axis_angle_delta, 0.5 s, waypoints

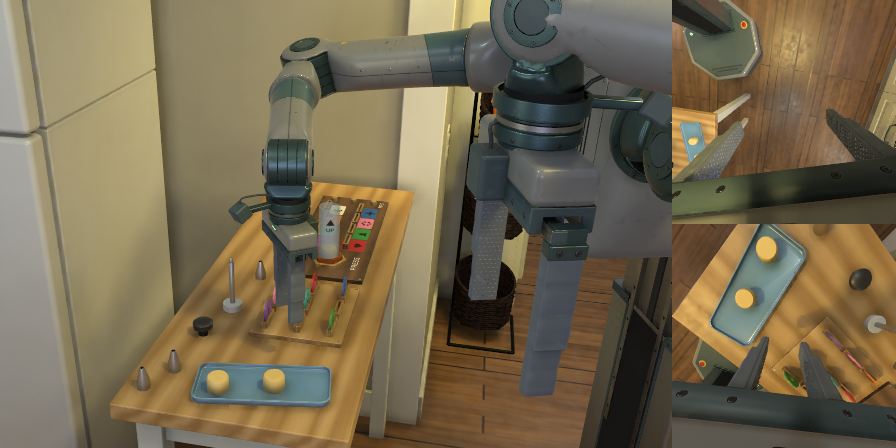R 502 -123 898, -1 -1 -100, 31 -95 1, 47. L 352 435 1214, 0 0 -100, 0 100 0, 128. Base. Camera 564 932 1548, -12 -90 -42, -99 11 3

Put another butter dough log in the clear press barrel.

right position: 2.9 9.5 -4.3; rotation: 0.04 -0.05 1.00 5.1
left position: 0.0 0.0 0.0; rotation: -0.43 -0.90 0.05 0.1
base: 0.0 0.0 0.0
